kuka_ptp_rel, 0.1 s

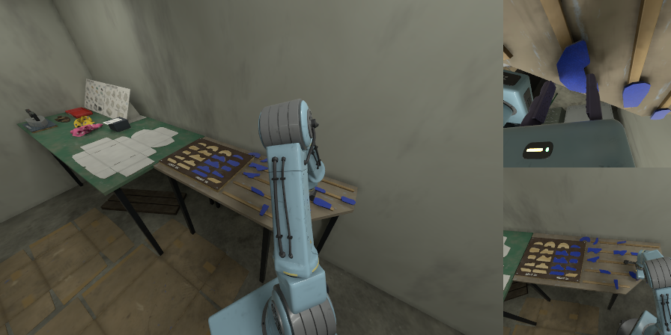R joints 9 30 -41 126 23 42 62, 355 -264 33, -1 0 -100, 53 -85 0, 51. Torso joints 420. Head -26 38. Camera 18 147 620, 71 -35 -62, -44 -90 0

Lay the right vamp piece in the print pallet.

PTP_REL {A1 0.35, A2 0.33, A3 0.38, A4 0.10, A5 0.61, A6 -0.46, A7 -0.33}
